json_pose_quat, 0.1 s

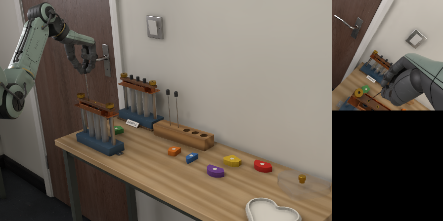R 598 360 294, 10 2 -99, 98 15 10, 1, tips 20 46 148, 31 65 149, 7 67 149, -14 52 67. Base. Camera -97 -1155 749, 53 77 -36, 81 -58 -5
{"arm": {"position": [0.598, 0.360, 0.294], "rotation": [0.032, 0.652, 0.756, 0.040], "gripper": 0.001, "thumb": [0.020, 0.046, 0.148], "index": [0.031, 0.065, 0.149], "middle": [0.007, 0.067, 0.149], "ring": [-0.014, 0.052, 0.067]}, "base": [0.000, 0.000, 0.000]}

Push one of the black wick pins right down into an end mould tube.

{"arm": {"position": [0.598, 0.359, 0.256], "rotation": [0.031, 0.652, 0.756, 0.039], "gripper": 0.000, "thumb": [0.018, 0.060, 0.142], "index": [0.029, 0.059, 0.146], "middle": [0.007, 0.058, 0.145], "ring": [-0.014, 0.052, 0.068]}}
